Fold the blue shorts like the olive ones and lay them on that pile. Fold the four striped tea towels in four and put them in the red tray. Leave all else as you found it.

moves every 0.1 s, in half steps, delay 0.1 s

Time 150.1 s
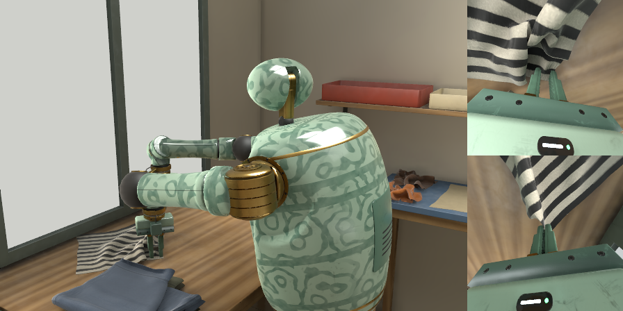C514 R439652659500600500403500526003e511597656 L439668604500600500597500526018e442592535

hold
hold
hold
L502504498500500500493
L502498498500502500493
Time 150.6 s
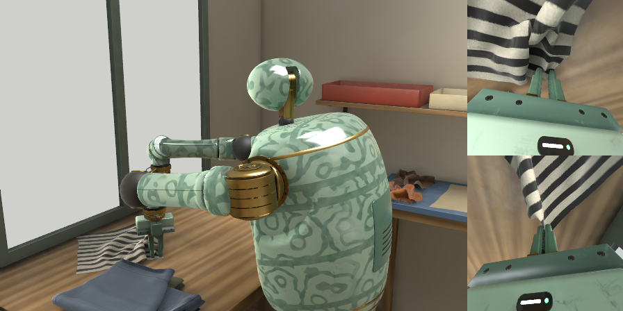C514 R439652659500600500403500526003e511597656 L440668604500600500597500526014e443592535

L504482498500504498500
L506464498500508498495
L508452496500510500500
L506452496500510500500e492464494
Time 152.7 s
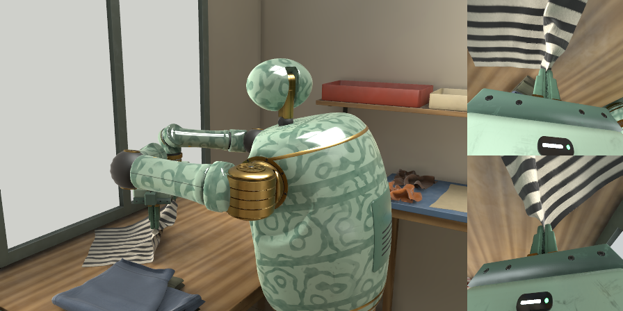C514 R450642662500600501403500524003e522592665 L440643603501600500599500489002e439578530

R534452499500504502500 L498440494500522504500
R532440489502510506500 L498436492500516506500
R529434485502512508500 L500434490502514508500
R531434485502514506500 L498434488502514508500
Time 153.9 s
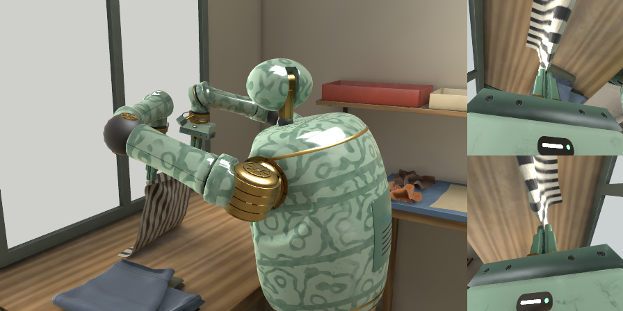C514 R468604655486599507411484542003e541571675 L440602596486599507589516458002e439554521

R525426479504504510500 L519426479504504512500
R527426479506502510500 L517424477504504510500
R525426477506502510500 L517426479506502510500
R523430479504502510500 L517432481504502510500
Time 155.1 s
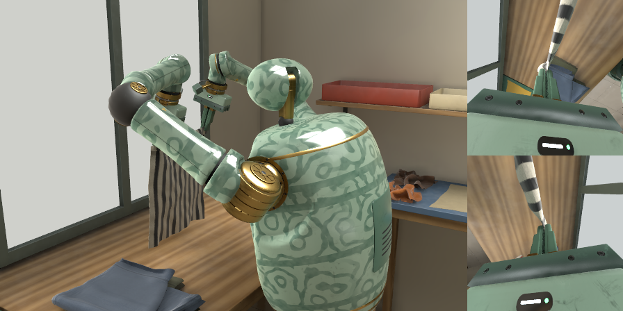C514 R477579648474595514415470544003e548556673 L447577589474596513585529456002e445537512

R502498500 L502500498500500502500
L502498498
hold
hold
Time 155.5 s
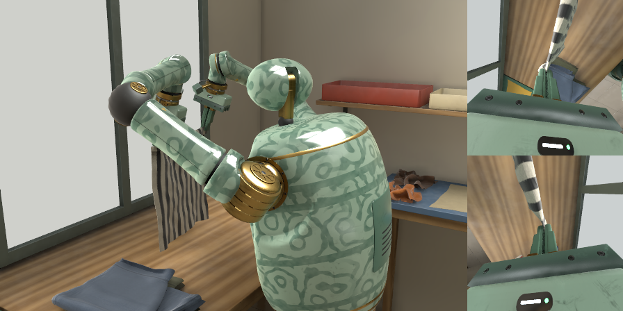C514 R477579648474595513415470544003e548556673 L447577589474595513585530456002e445537512

hold
hold
hold
hold
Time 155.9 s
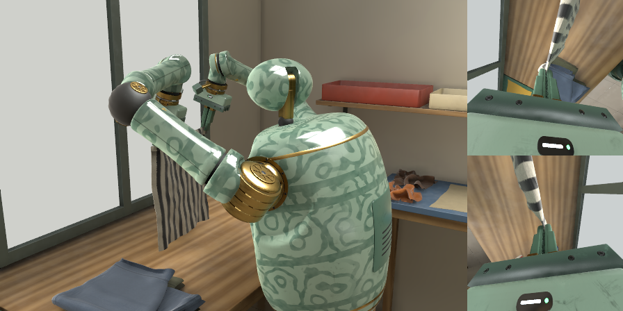C514 R477579648474595513415470544003e548556673 L447577589474596513585530456002e445537512

hold
hold
hold
hold
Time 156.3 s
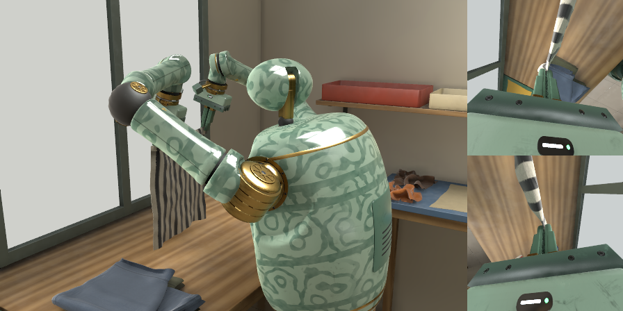C514 R477579648474595513415470544003e548556673 L447577589474596513585530456002e445537512

hold
hold
hold
hold
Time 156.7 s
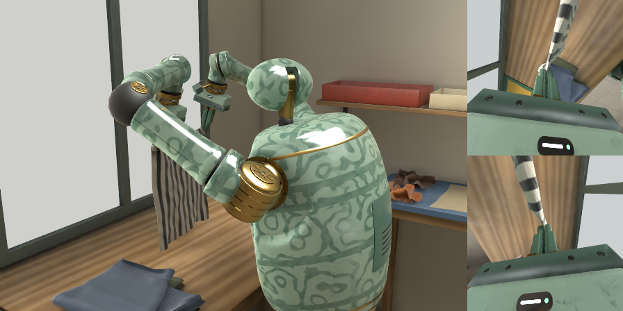C514 R477579648474595513415470544003e548556673 L447577589474596513585530456002e445537512

hold
hold
hold
hold
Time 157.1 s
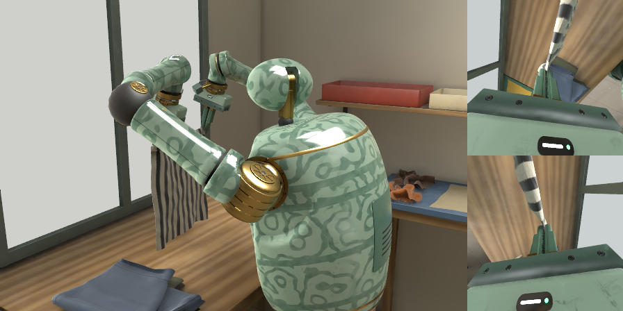C514 R477579648474595513415470544003e548556673 L447577589474596513585530456002e445537512

hold
hold
hold
hold
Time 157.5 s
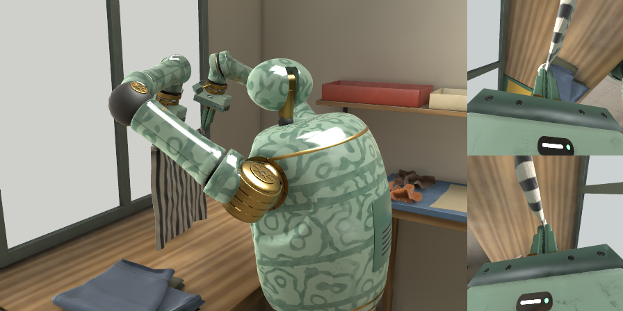C514 R477579648474595513415470544003e548556673 L447577589474596513585530456002e445537512

hold
hold
hold
hold
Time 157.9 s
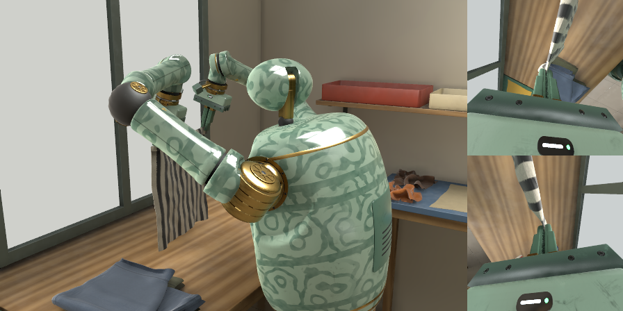C514 R477579648474595513415470544003e548556673 L447577589474596513585530456002e445537512

B498499499
B491495495
B479489489
B467483484
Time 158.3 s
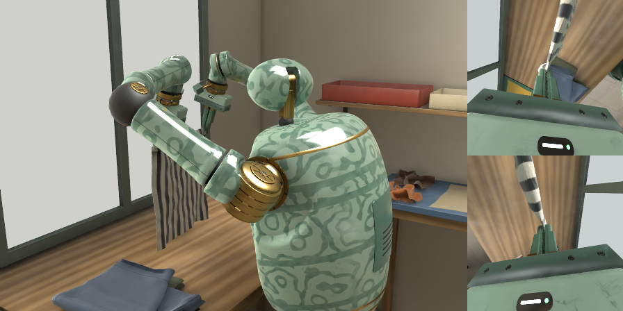C514 R478579648474596514415471544003e551556673 L448577590474596514585529456002e446537513

B459479480
B455477477
B457478477
B462481480
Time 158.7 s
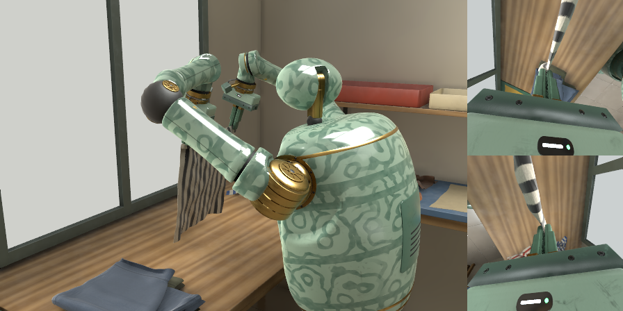C514 R504578652474595515418470549003e576556673 L470577596474595515582530451002e463537519

B470485485
B482490491
hold
hold
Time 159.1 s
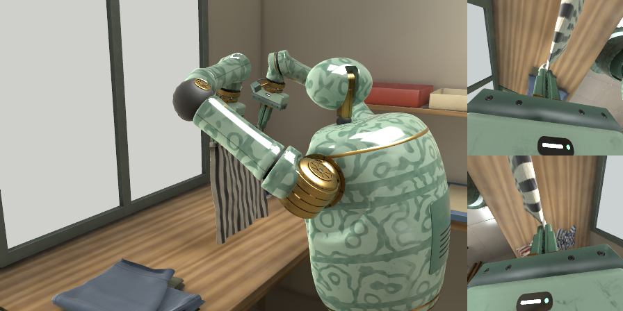C514 R525578655475595516421470553003e598556672 L488577599475595516579530447002e477537523

hold
hold
hold
hold
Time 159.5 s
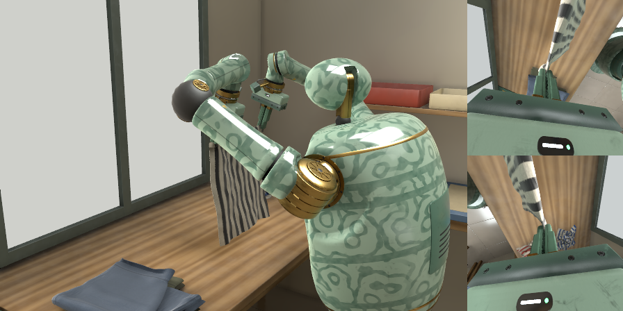C514 R524579655475596516420470553003e598556672 L487577600475596516580530447002e477537523

hold
hold
hold
hold
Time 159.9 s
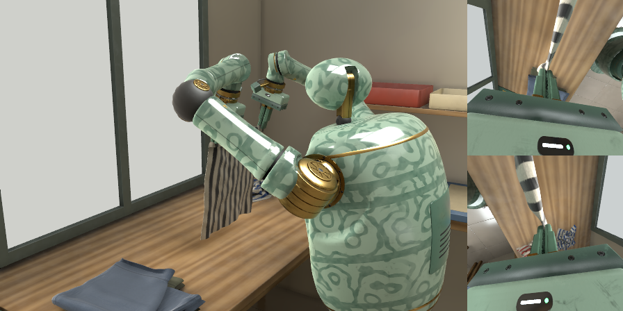C514 R524579655475595516420470553003e598556672 L487577600475596516580530447002e477537523

R513500478 L513500476
R526500455500500498500 L526498453500500498500
R534498441498500496500 L534496441498500496500
R534498441 L532498441
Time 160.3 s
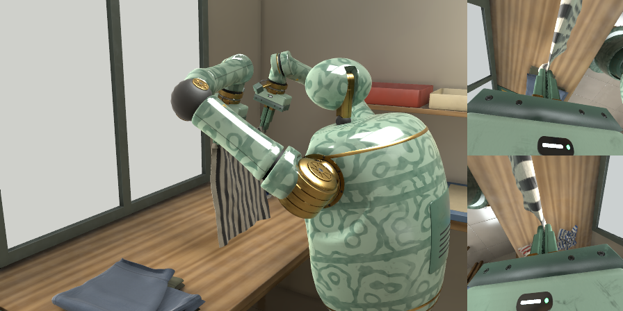C514 R526579651475596516420470553003e599555672 L490577595475596516580530447002e477536519

R532500447 L530500445
R532500447498500496500 L532500445498500498500
R532498445 L532498443498500496500
R532498443498500496500 L532498443498500496500
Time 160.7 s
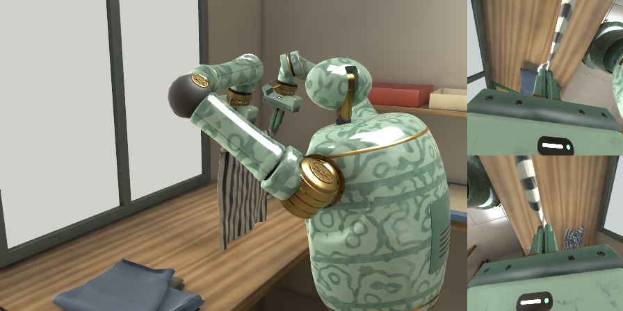C514 R533579639477596515420473553003e600551670 L496577584477596515580528447002e477533510

R532500443 L532498443498500496500
R530500449498500498500 L530498447
R519500467498500498500 L519498465498500498500
hold
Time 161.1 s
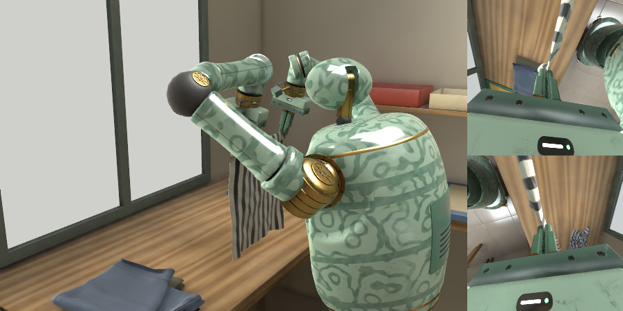C514 R539579627479597514419474553003e600546668 L503577572479597515581526447002e477530502

R500500500
hold
hold
hold
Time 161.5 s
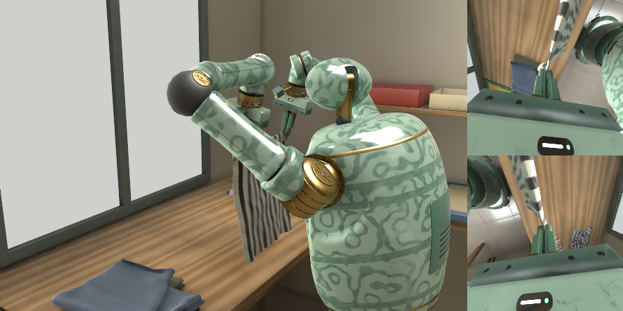C514 R540579626480597514419476553003e600545668 L503577570480597514581525447002e477530501

hold
R500500498
hold
hold
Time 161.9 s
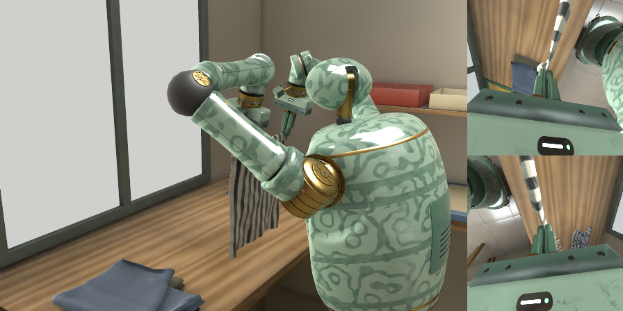C514 R540579626479597514419475553003e600545668 L503577570479597514581525447002e477530501

hold
hold
R490510506 L490512506498500500500
R478522513498500498500 L480524513498500498500
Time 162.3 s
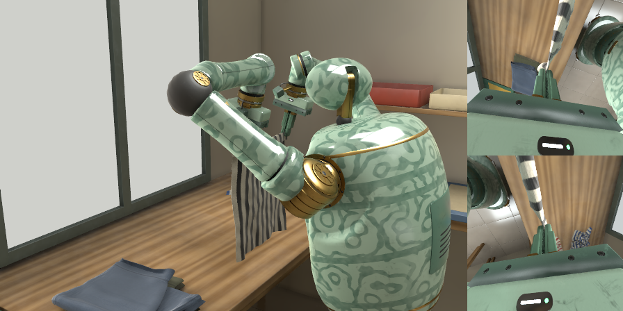C514 R540579626480597514419475553003e600545668 L503577570479597514581525447002e477530501

R473530519 L475530517
R473528519 L473528517500500498500
R475526517500500498500 L475528517500500498500
R475528517 L475530517498500498500
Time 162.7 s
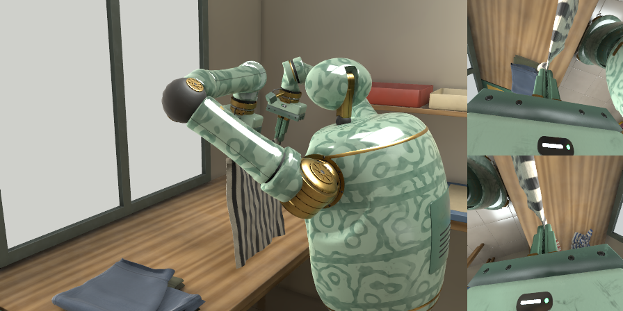C514 R535584629481597513419477553003e597549670 L498583574481597513581523446002e474535503

R469534519498500498500 L469536519498500498500
R465538523496502496500 L465538523498500496500
R463542525496500496500 L463540523498500496500
R461542525498500496500 L461542525498500496500
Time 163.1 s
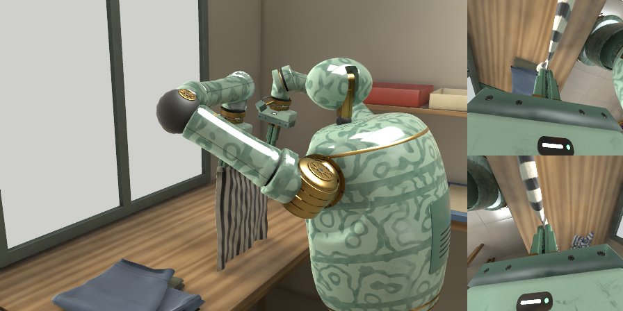C514 R528592633484598511418480554003e592555671 L492590578483598511582520446002e470541506

R461542523498500496500 L461544525498500496500
R461542523498500496500e468542503 L461544523498500496500
R461542525498500496500e472542503 L463542523498500496500
R461542525498500496500 L463542525496500496500
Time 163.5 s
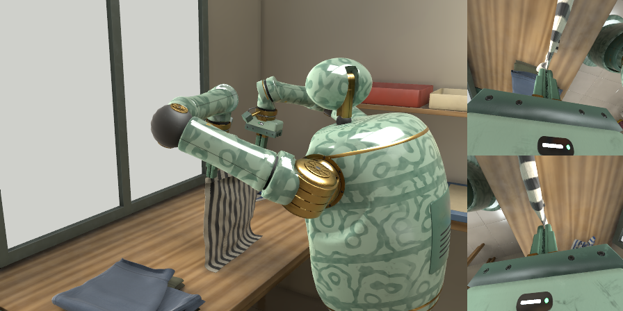C514 R520601639487599509418485554003e586562672 L483599583487599509582516446002e467550510

R463540525498500496500 L463542525496500496500
R463542525498500496500 L463542523498500496500
R461542525496500496500 L461542525498500496500
R461542523 L461542525498500496500
